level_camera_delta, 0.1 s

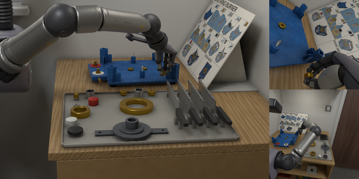R 108 482 1439, 0 100 -1, 67 1 74, 8, tips 13 29 104, 20 50 106, 5 48 105, -9 36 47. Base. Camera 549, 1 36 93, 100 -2 0

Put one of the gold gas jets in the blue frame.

R483496548500468500492t502510497i499490496m500497499r500499500 B500500500
